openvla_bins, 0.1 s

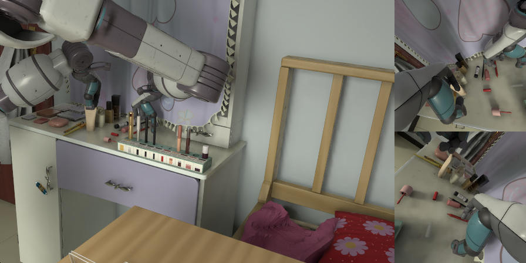R -202 -15 1596, 12 93 35, -69 -18 70, 45, tips 22 14 150, 22 103 151, 9 55 93. L -391 -86 1495, -8 94 33, 3 33 -94, 8, tips 24 -38 133, 26 -78 135, 9 -54 93. Base. Camera 551, 8 -94 -33

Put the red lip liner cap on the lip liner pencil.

131 129 125 128 128 128 95 128 128 128 128 128 128 128 128 128 128 128 128 128 128 128 16 128 128 128 128 128 128 128 128 128 128 128 128
